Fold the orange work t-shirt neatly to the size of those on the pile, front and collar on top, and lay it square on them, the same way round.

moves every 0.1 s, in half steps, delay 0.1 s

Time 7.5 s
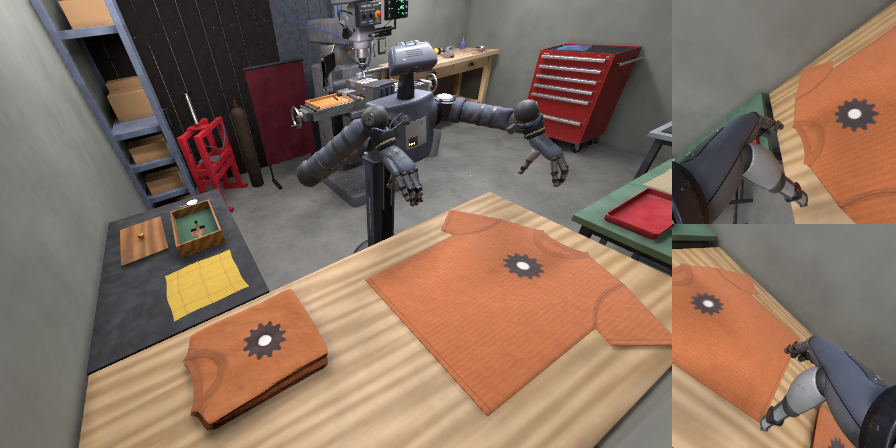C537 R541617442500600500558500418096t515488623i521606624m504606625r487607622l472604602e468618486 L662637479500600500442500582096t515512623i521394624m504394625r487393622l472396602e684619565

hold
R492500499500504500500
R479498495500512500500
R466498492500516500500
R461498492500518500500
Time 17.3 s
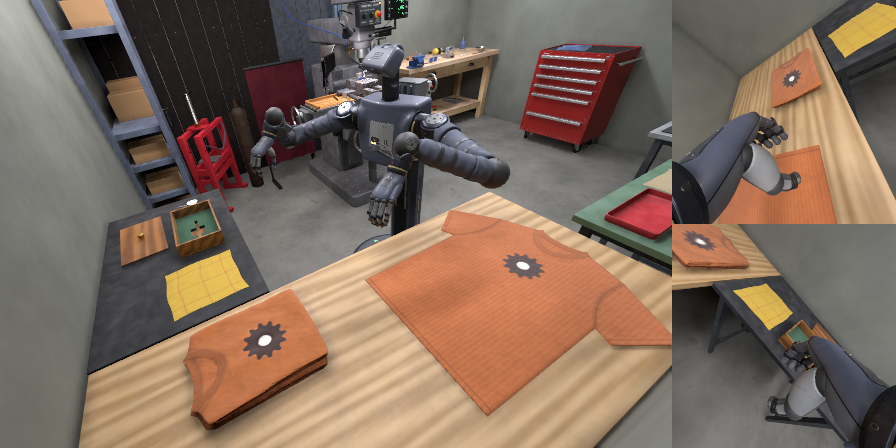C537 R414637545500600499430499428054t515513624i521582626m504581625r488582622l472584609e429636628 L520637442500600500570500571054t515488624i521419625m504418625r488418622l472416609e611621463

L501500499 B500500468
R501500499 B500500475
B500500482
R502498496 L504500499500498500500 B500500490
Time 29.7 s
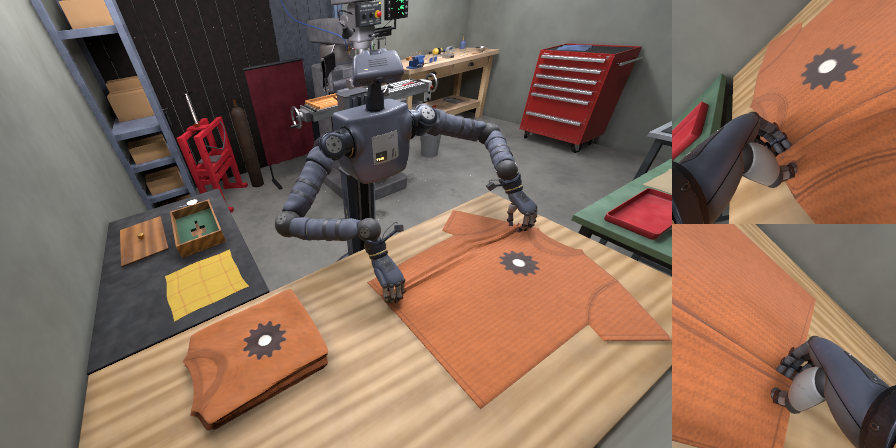C537 R530691410500600500549500413021t515526624i521561625m504562625r488561622l472564609e445655464 L659691482500600500451500587021t515473625i521436626m504437625r488439622l472435609e662637583

Rt500505500i500494500m500495500r500494500l500494500 Lt500493500i500506500m500505500r500506500l500506500
Rt500507500i500492499m500495500r500494500l501494500 Lt499493500i500506500m500505500r500506500l500506500
Rt500507499i500492499m500495500r500494500l501494500 Lt499493500i500507500m500505500r500506500l501506500
Rt500507500i500493499m500495500r500494500l500494500 Lt500492499i500507499m500506500r500506499l501506500
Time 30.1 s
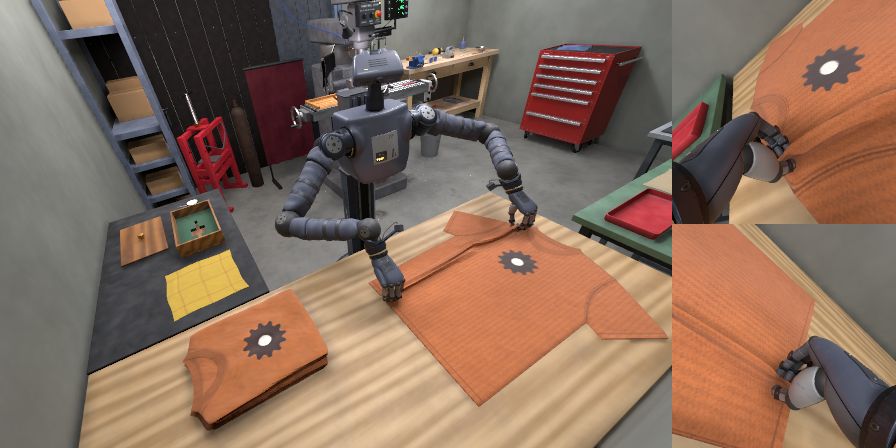C537 R530691410500600500549499413010t515530625i521555626m504556625r488553622l472556610e445655464 L659691482500600500451500587009t515466625i521443626m504442626r488446622l472443610e662637583

Rt500508499i500494498m500495500l500494500 L501506501t500491499i500508499m500506500r500506499l500506500
Rt500503499m500495500 Lt500494499i500508498m500506499
Rt500506499i500497499 L500506500t500491498i500505499m500503499
Rt502523492i499489496m501496497 L500506500t502474490i498513495m500507496
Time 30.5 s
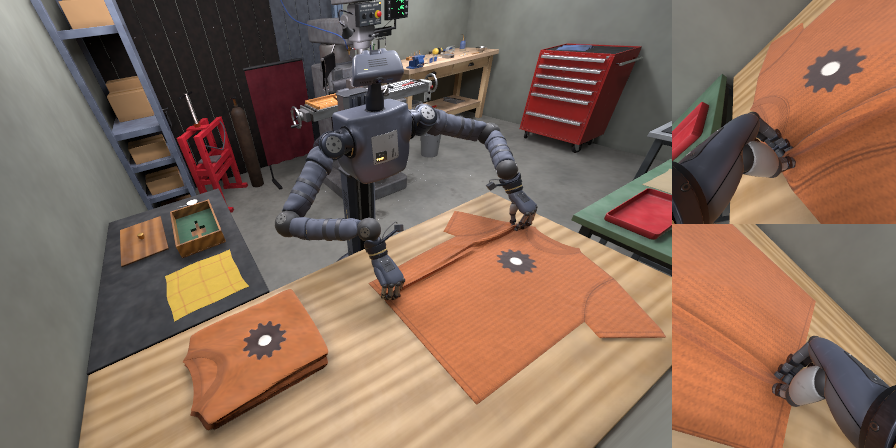C537 R530691411500600500549500413003t515532625i521551626m504550626r488548622l472549610e445655464 L659691482500600500451500587003t515465626i522447626m504446627r487452622l472450610e662637583

R497510500t504537484i498481492m501493495 Lt504459481i497521491m501511494
Rt506545476i497476488m501489494 Lt506453473i497526487m501514492
Rm501488494r500499499
Ri498476488 Lt506453473
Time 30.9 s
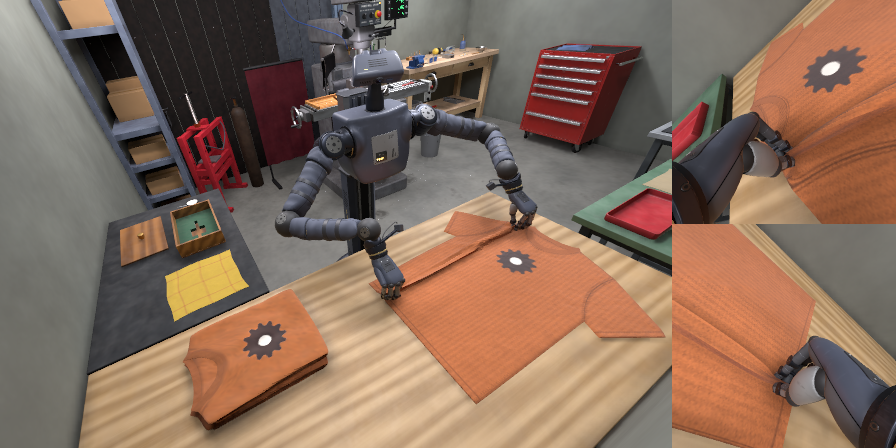C537 R530691411500600500549500413001t515534625i521550625m504551626r487548622l472549610e445655464 L659691483500600500451500587001t515463626i522447626m503446626r487452622l472451610e662637583

Rt506545475 Lm503514493
hold
hold
hold
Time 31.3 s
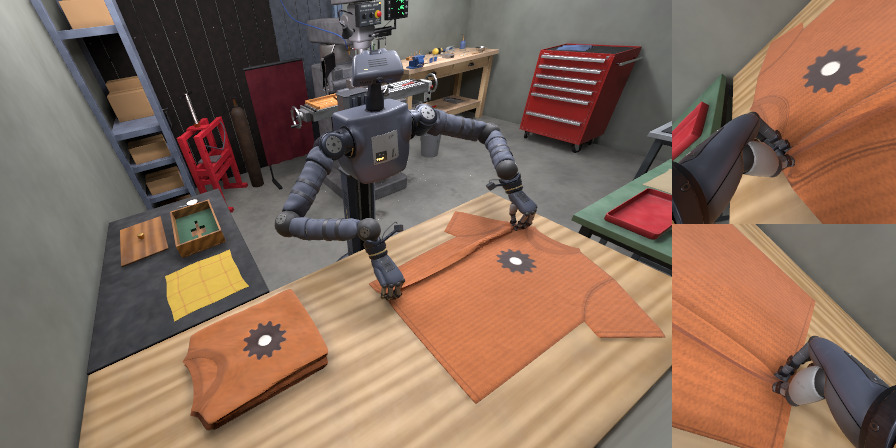C537 R530691410500600500549500413001t516534625i521550625m508551626r487548622l472549610e445655464 L659691483500600500451500587001t515463626i521447626m504446626r487452622l472451610e662637583

hold
hold
R500512500 L501506499500500500500
hold
R500510500
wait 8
R500512500
hold
hold
hold
R500502497500500500500 L502498496
R502494493 L505490493500500500500
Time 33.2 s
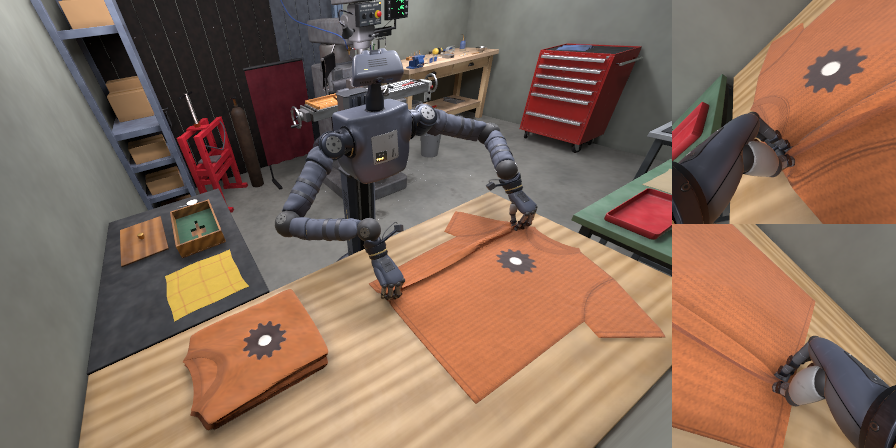C537 R530691410500600500549500413001t516534625i521550625m508551626r487548622l472549610e445655464 L659691483500600500451500587001t515462626i521447626m504446626r487452622l472451610e662637584

R503484489t505544476 L508480491499500499500m501515492
R505474490497500500500 L508474491
R505468490496500498500 L505470490496500498500
R505468488 L506466489
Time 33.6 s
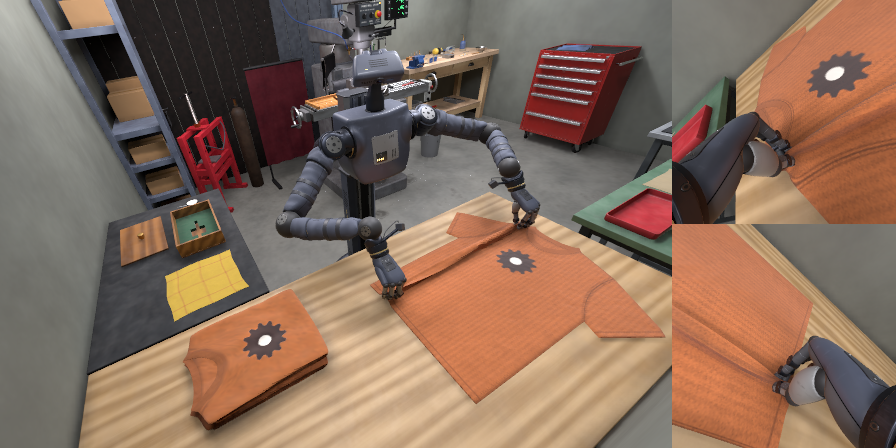C537 R531687408500600499549499413001t516534625i521550625m508551626r487548622l472549610e446654463 L660687481501600499451501587001t516462626i521447626m506446627r487453621l472451610e662636582

R506466486497498497500 L508464488
R506466486 L509466486499500499500
R506464486497500500500 L508464488497500497500
R505462488497500500500 L508464488496500498500
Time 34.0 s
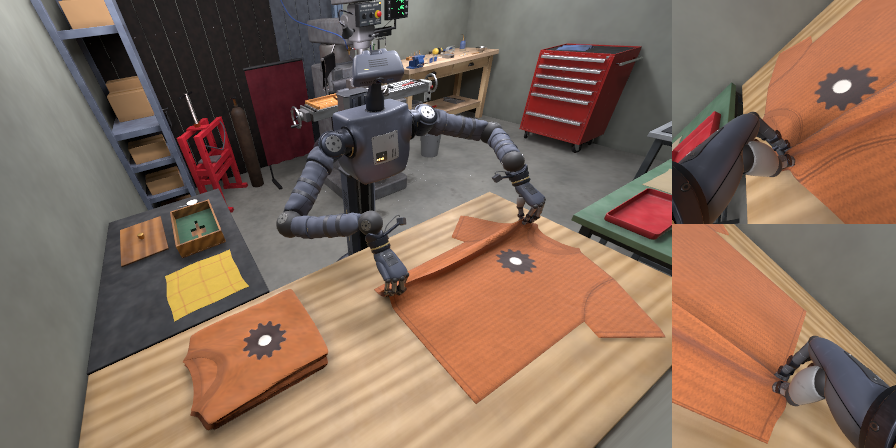C537 R532681406502600497549497413001t516534625i521550625m508552626r487548622l472549610e447653461 L662680478502600497451503587001t516462626i521447626m506446627r487453621l472451610e663635581

R506464489496500498500 L506464486496500498500
R506468489 L506468489
R505470488499500499500 L506470489499500499500
R505472488499500499500m497487493 L506474489
